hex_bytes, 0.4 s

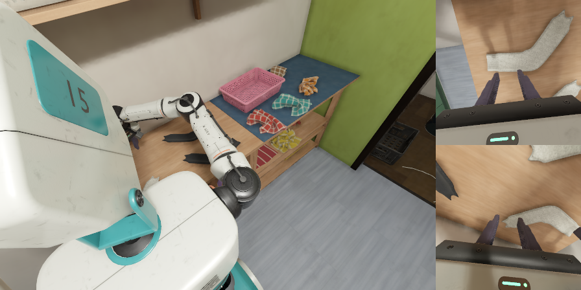R -479 686 598, -24 96 15, -54 0 -84, 48. L -616 688 417, -5 100 7, 80 0 61, 48. Base. Camera 773, -7 75 66, 100 9 0

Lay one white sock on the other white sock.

67798DAC67BD77773EB0090D6B1A4680482C803AFF800800800
